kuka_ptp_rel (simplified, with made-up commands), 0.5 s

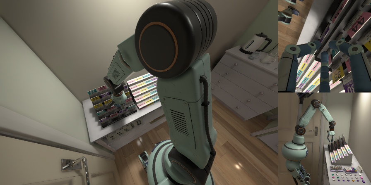R joints -17 17 118 -4 38 20, 387 122 953, 0 0 -100, 100 0 0, 20, tips 0 -18 146, 16 9 146, -15 9 146. Torso joints 281. Base. Head -29 52. Camera 38 174 1525, 54 -30 -79, -48 -88 0

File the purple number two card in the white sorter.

PTP_REL {A1 -0.23, A2 0.98, A3 -0.03, A4 -0.13, A5 -0.93, A6 0.37}
